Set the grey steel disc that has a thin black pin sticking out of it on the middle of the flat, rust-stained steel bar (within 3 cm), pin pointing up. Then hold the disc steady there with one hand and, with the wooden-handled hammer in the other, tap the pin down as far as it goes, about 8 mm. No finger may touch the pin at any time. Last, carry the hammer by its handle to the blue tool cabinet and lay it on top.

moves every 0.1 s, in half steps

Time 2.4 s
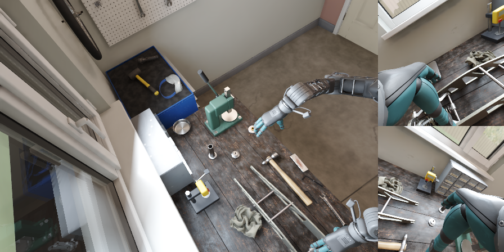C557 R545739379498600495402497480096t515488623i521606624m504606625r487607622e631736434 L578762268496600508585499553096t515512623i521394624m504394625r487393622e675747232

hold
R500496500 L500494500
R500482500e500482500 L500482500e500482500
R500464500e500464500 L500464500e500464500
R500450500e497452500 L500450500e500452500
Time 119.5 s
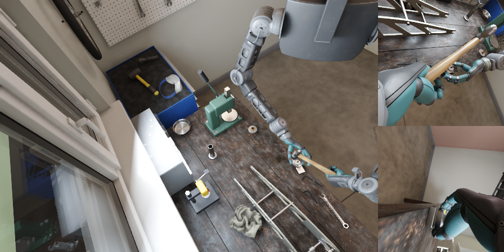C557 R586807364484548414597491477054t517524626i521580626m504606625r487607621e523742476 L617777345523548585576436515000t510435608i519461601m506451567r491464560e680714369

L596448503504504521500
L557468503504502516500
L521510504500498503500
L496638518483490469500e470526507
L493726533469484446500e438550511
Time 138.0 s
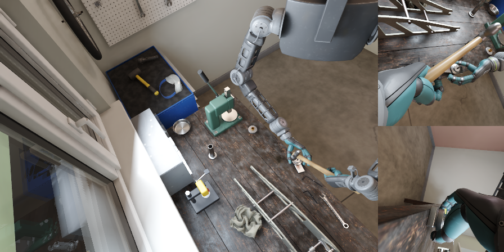C557 R586807365484548414597491477063t516518625i521586626m504606625r487607621e523742476 L610783345524552582572434521000t509434607i516464597m506450567r491464560e677715369

L469506497
L500500500500498503500
hold
hold
R504488499i500497499e526508525
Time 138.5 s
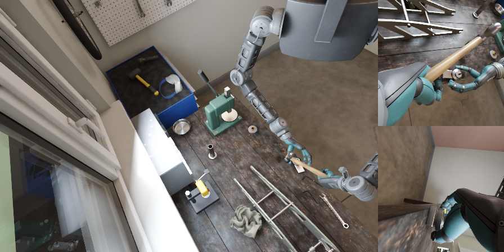C557 R586807365484548414597491477063t516518625i521586626m504606625r487607621e523742476 L607784345524552582570433523000t509434607i516464597m506450567r491464560e674715369

R504478501e554514551
R504474510e569514566
R499476516500500500500e561508561
R497482514e540502542
R499490513e518498527
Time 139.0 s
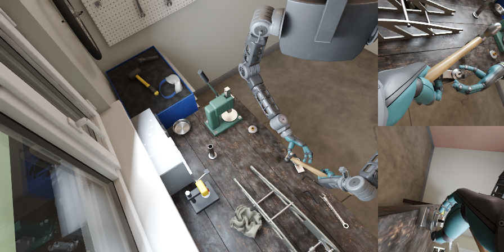C557 R586801367484549414597491476062t516518625i521583625m504606625r487607621e536744489 L607784345524552582570433523000t509434607i516464597m506450567r491464560e674715369

R499494507
hold
hold
hold
hold
R506508497
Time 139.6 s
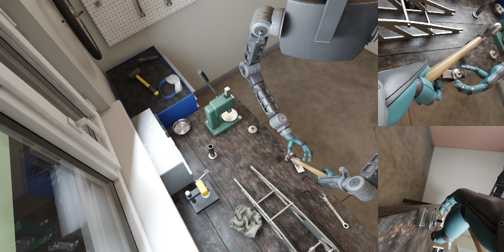C557 R586801368484548414597491476062t516518625i521583625m504606625r487607621e537744491 L607784345524552582570433523000t509434607i516464597m506450567r491464560e674715369

R508516494
R506520494
R500520497
R496520501t501499500
R496516499t501499500
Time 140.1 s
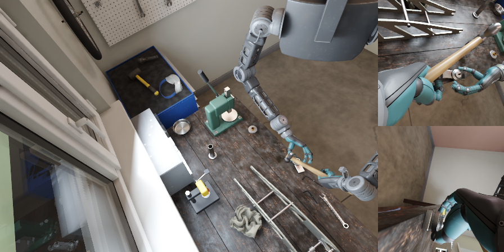C557 R587805367484548414597491476062t516517625i521583625m504606625r487607621e527743482 L607784345524552582570433523000t509434607i516464597m506450567r491464560e674715369

R499508499
hold
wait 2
R500500500t500498499i500496500
Rt501507499
hold
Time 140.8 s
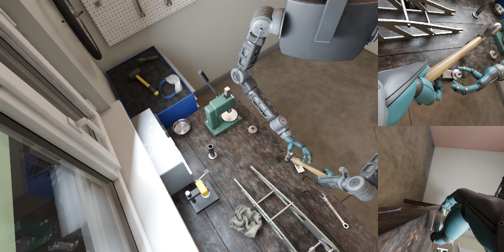C557 R587806367484548414597490477061t516517625i521580625m504606625r487607621e525742479 L607784345524552582570433523000t509434607i516464597m506450567r491464560e674715369

hold
Rt501506500
Rt501509499
hold
Ri501498501
Ri501496501
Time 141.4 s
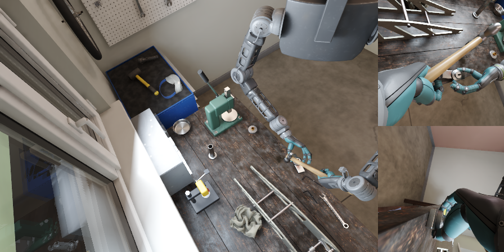C557 R587806367484548414597491477055t517524625i521581626m504606625r487607621e525742479 L607784345524552582570433523000t509434607i516464597m506450567r491464560e674715369

Ri501494500
Ri500492499
Ri499493499
Ri498493499
R496500501
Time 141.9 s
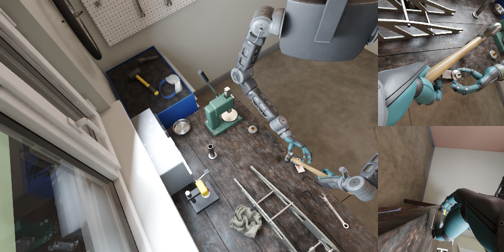C557 R587806367484548414597490477055t517523625i521580626m504606625r487607621e525742479 L607784345524552582570433523000t509434607i516464597m506450567r491464560e674715369

R492500500i498494499
R489500500i498495499
R489498500i499495499
hold
hold
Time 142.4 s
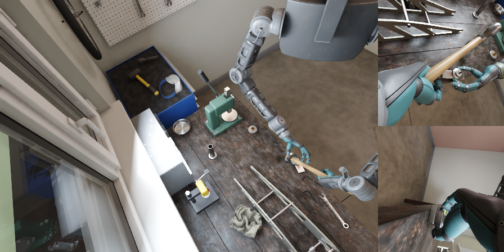C557 R585807368484549414597490477055t517524625i519580625m504606625r487607621e522742479 L607784345524552582570433523000t509434607i516464597m506450567r491464560e674715369

hold
hold
hold
L568476511501506513500e576488508
L617434521504514530500
R506500500 L569328518516522564500r499497498
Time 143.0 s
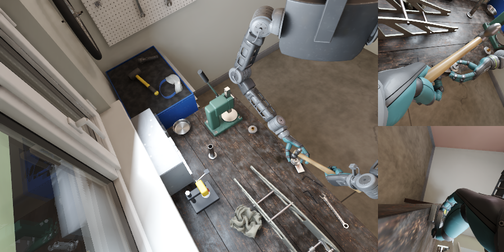C557 R585806368484549414597490477055t518524625i519581625m504606625r487607621e522742479 L618779347523553581576438519000t510434607i516464597m506450567r491464560e688713371

L472264506524524583500r499497499
L476426496507508527500
L554676503486482446500r499497498e494516508
L584826532474462401500r500498496
L558800544469460410500r500499494
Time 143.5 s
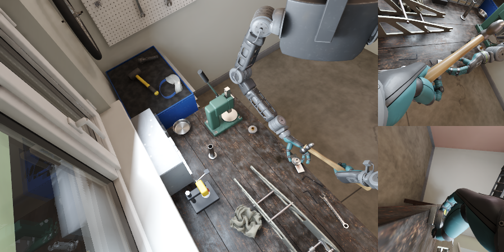C557 R586807368484549414597490477054t517524625i520581625m504606625r487607621e522742479 L625787349524553581571433523000t509434607i516465597m505450567r489462561e691714373

L509570511489492480500
L473324470516524555500
L438178455528538599500r501499496e545438469
L419190479529534602500e515454470
L479420499509510531500
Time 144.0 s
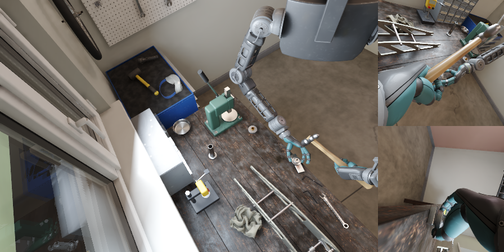C557 R585806367484548414597490477055t517524625i520581625m504606625r487607621e522741479 L616755348516553583591460508000t510434607i516464597m506450567r490464560e694709371

L552676507486482446500
L582826531473460400500r500498495
L557800542469460410500i496504492e451560527
L511572511489492480500r499498498e492510503
L473324470516526555500r499498497
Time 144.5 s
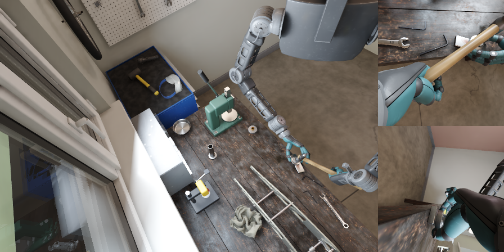C557 R585807368484549414597491477054t517524625i519581625m504606625r487607621e522742479 L626802353526554580559425531000t509434607i515465596m506449567r490463561e688717375

L438178458528538599500r499498496
L419190479530534603500i495505491
L479420499510510530500r499499495e503488492
L554676506486484446500r500499494
L582824528472460401500
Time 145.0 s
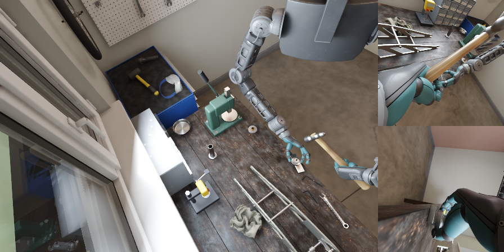C557 R585806367484548414597490477055t517524625i519581625m504606625r487607621e522742479 L620769347520553582584447514000t509434607i515465596m505450567r489463560e693711372

L555800544469460410500r501498497
L510572513489490480500r502497498e492514506
L477348472513524547500e532460479
L459322456514526551500
L433426479507510524500r500498496
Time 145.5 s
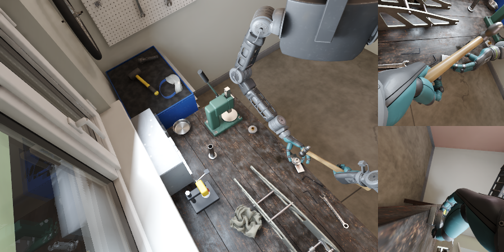C557 R586806367484548414597490477055t517524625i519581625m504606625r487607621e522742479 L623780347524555580575437520000t509434607i515465597m506450567r491463561e691712372

L408516502503494497500r498499495
L395530500500490492500r498499497
L425518493500494494500r497499496
L469506497r498499495
Lr498499494
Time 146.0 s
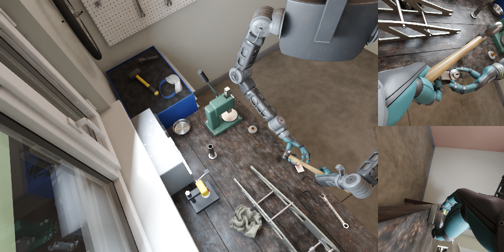C557 R585806368484548414597490477055t517524625i519581625m504606625r487607621e522742479 L604784347524552582570433523000t509434607i515465597m506450567r489463560e674715369

L503498500499500504500r500499494
Lr502499494
hold
Rt499490500i500505500m500492500
Rt498484499i500508500m500486501
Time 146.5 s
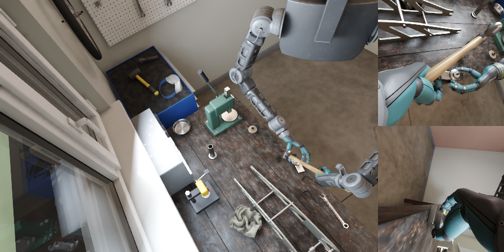C557 R585806368484548414597490477055t517523625i519581625m504605625r487607621e522742479 L605784347524553581571433523000t509434607i515465597m506450567r490464560e675715369

Rt499486499i500511500m499486501
Rt499493499i500504500m499486500
Rt500502500i501498500m500487499
Rt501505500m500488499
Rt501505501i501497500m500490500
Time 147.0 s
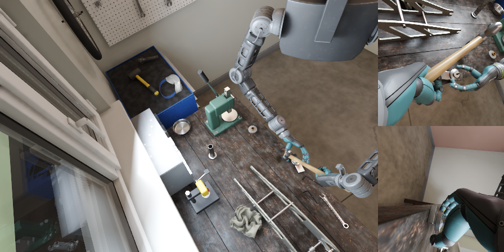C557 R585806368484548414597490477057t516512624i520587625m504582625r487607621e522742479 L605784347524553581571433523000t509434607i515465597m506450567r490464560e675715369

Rt500504501m500491500
hold
Rt500501500
Rm501497500
Rm501496500
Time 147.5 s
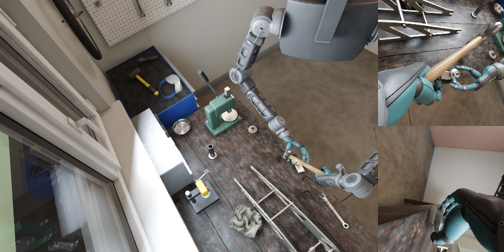C557 R585806368484548414597490477049t516516625i521586625m504574626r487607621e522742479 L605784347524553581571433523000t509434607i515465597m506450567r490464560e675715369

Rm501495499
Rm501495499
R500500503m500497499
R501500507m500500499
R501500510m499503500
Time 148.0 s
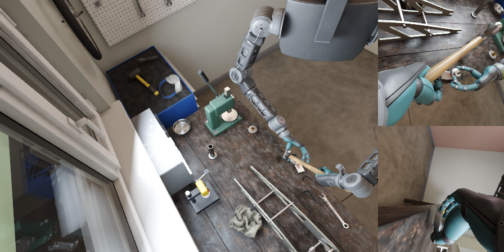C557 R585806368484548414597490477047t516516624i521586625m504570625r487607621e523742480 L605784347524553581571433523000t509434607i515465597m506450567r490464560e675715369

R503500508m498506500
R501500504m498506501
Rm500502501
Rm501498500
hold
hold
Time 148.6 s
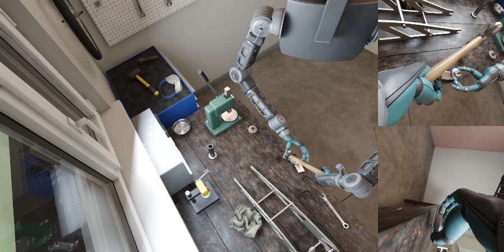C557 R586806369484548414597490477049t516516624i521586625m504573625r487607621e523742481 L605784347524553581571433523000t509434607i515465597m506450567r490464560e675715369

R496500501
R490500501
R490500501
R494504500m500499500
R500506500m501498500
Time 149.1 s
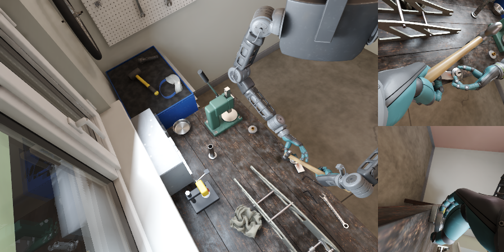C557 R584807370484548414597490477049t516516624i521586625m504573625r487607621e521741480 L605784347524553581571433523000t509434607i515465597m506450567r490464560e675715369

R499508499m501497500
Rm501498501
Rm501499501
Rm502501502
Rm502502501
Rm502504501
Rm501505501
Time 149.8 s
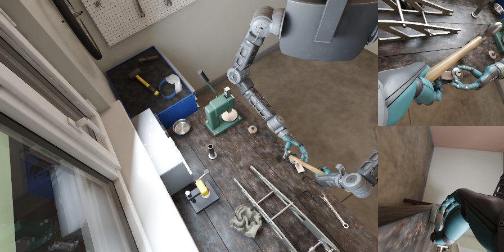C557 R584807369484548414597490477048t516516624i521586625m505572625r487607621e519741479 L605784347524553581571433523000t509434607i515465597m506450567r490464560e675715369

R499506501m501506500
R503504500m500506500
R510504499
R516502496m499499500
R517500494m499496500
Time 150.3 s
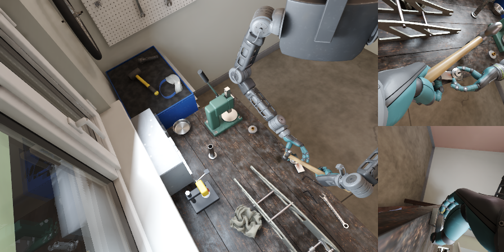C557 R586807369484548414597490477052t516514624i521586625m504577625r487607621e522742480 L605784347524553581571433523000t509434607i515465597m506450567r490464560e675715369

R513500496t500502500m500495500
Rt500503500
Rt501504500m500498500
Rt501505499m500497499
Rt500498500m500496499
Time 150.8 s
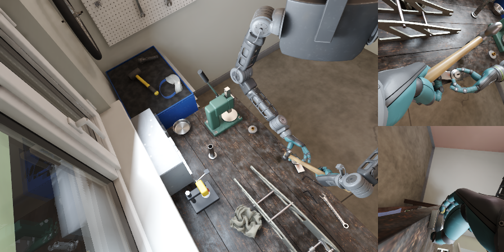C557 R587807369484548414597490477049t516516624i521586625m504574626r487607621e524742480 L605784347524553581571433523000t509434607i515465597m506450567r490464560e675715369

Rt499493499m500494498
Rt499492500m500493498
Rt499493500
Rt500497500
Rt500501500m500501501
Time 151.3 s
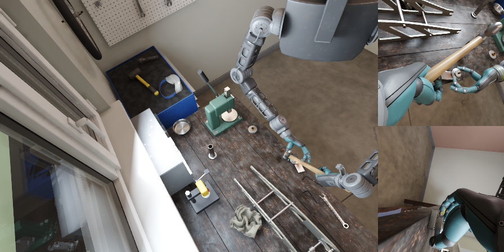C557 R587807369484548414597490477054t515508624i521586625m504568624r487607621e524742480 L605784347524553581571433523000t509434607i515465597m506450567r490464560e675715369

Rt500503500m500506502
Rm500509502
Rm500504501
Rm500499500
hold
hold
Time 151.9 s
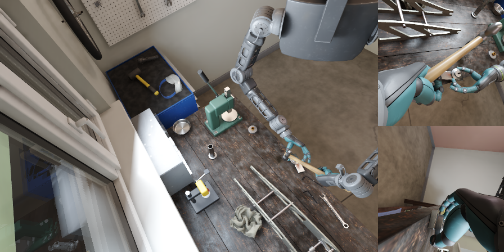C557 R587807369484548414597490477054t515510624i521586625m504573626r487607621e524742480 L605784347524553581571433523000t509434607i515465597m506450567r490464560e675715369

R501494499
R500490497
hold
hold
hold
R500500500t502514500i501489500m500510500
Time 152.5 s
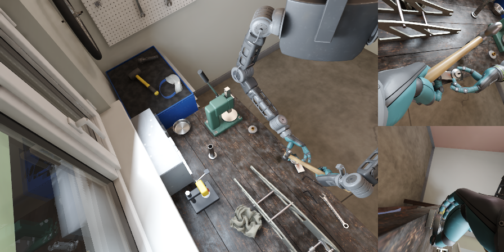C557 R587806368484548414597490477054t515510624i521586625m504573626r487607621e525743482 L605784347524553581571433523000t509434607i515465597m506450567r490464560e675715369

Rt502518500i502494502m500514502
Rt503521500i502494502m500514502
Rt503523497i501494501m500514501
Rt503525495i501494501m500514500
Rt503524495i502494501m500512499
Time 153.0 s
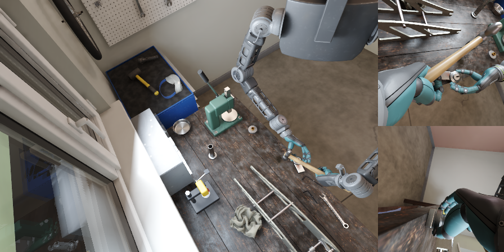C557 R587806368484548414597490477046t517528625i523583627m504594628r487607621e525743482 L605784347524553581571433523000t509434607i515465597m506450567r490464560e675715369

Rt503520495i502494501m500511498
Rt503512497i501492501m500508498
Rt502502499i499490501
Rt501493500
hold
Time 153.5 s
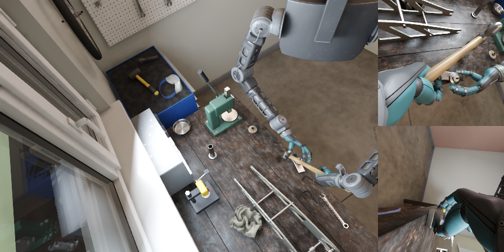C557 R587806368484548414597490477051t516530625i526586628m504606626r487607621e525743482 L605784347524553581571433523000t509434607i515465597m506450567r490464560e675715369

hold
R494498500t502503499 L499498499
R494496497i500494501
R489496494500500492500
R482498493500502483500i500492500
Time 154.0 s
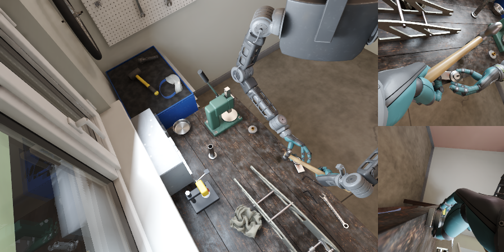C557 R587806369485549414597488477054t517525625i526582629m504606626r487607621e522742480 L605784347524553581571433523000t509434607i515465597m506450567r490464560e675715369

R476502493500502486500
R494508500t500506499
R501510501
R497510500
R497508500
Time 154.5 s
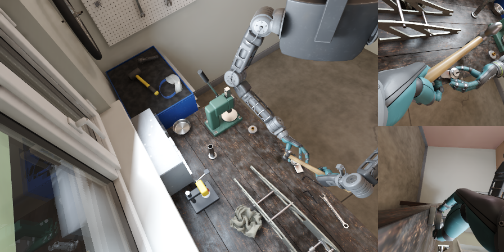C557 R584807368488550414595482476055t514523625i526579629m504606626r487607621e514738472 L605784347524553581571433523000t509434607i515465597m506450567r490464560e675715369

hold
hold
L569476498503506511500
L623434498507514527500
R503502500500500500500 L575326496517522562500r500497499e606460507
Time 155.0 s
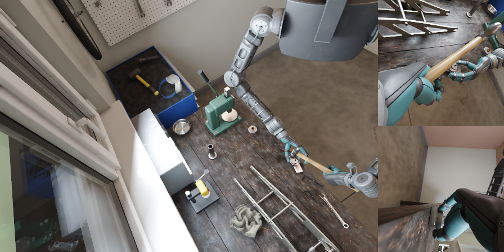C557 R584807368488550414595482476054t514523625i526578629m504606626r487607621e514738472 L617779347524553581575437519000t509434607i515465597m506450567r490464560e687713371

Ri499492500 L473262496524524583500
L477424494509506528500r500496499
Rt501507499i499494500 L552676504486482446500
Rt500506499 L584828532473462400500r500498496e473550527
L555800544469460410500r500499494
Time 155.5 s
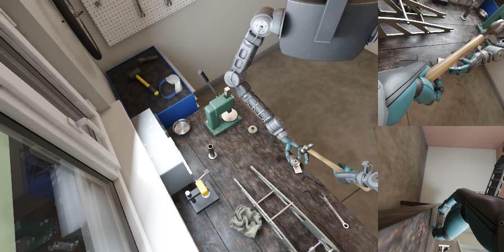C557 R584808368488550414595482476051t516525625i526574630m504606626r487607621e514738472 L624787349524553581571433523000t509434607i515465596m505450567r490462561e690714373

Rt502507499 L510570510489490480500
L473324470516524555500
Rt501506499i499493500 L438178455528538599500r500500496e544438467
Ri500494500 L418190478530534603500r499498496
L479420499509510531500r499498495
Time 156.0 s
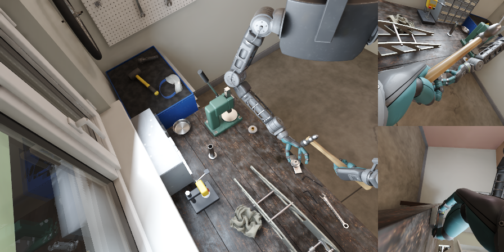C557 R584807368488550414595482476050t517525625i526574630m504606626r487607621e514738472 L615755347516553583591459508000t509434607i516465597m506450567r490463560e692709370

L552676507486484446500
L581826530473462400500e473550527
L557800542469460410500r500499494
L513572510489490480500
L473324470516524555500r501498498
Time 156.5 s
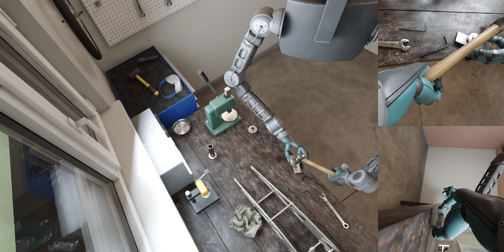C557 R584807369488550414596482476050t516525625i527573630m504606626r487607621e514738472 L625802352526553580558425531000t509434607i515465596m506449567r490464560e687718374

Rt501507499i499495500 L435178455528538599500r501497498e544438467
L418188478530534603500r501496500
L480420500510510530500
L552676507486482446500r500497498
Rt501506499 L581826530472460401500r499498495e475550528
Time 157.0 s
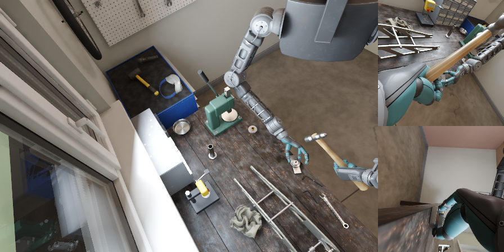C557 R584807368488550414595482476049t516525625i527573630m504606626r487607621e514738472 L619769347520553582584447514000t509434607i515465596m506449567r491462562e692711371

L557800542469460410500e451558527
L513570510489492480500r499500495e492512506
Rt502505499 L476348470513522547500r499500494e531466483
L457322455514524551500
Ri499495500 L433426479507510524500r499499494
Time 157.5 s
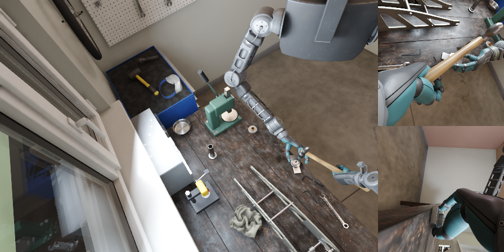C557 R585807368488550414595482476049t517525625i527573630m504606626r487607621e514738472 L622780346524555580575437521000t509434607i515465596m506450567r490464560e690712371

Rt501506499i499496500 L408516502503496497500
Ri499495500 L394528499500492492500r500499494
L425518496500494494500
L472506497
hold
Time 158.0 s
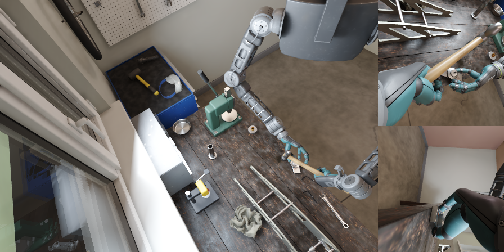C557 R584807368488550414595482476049t517526625i527573630m504606626r487607621e514738472 L603784346524552582570433523000t509434607i515465596m506450567r490464560e673715369

L501498499499498504500
Rt501506499
L500498500
hold
hold
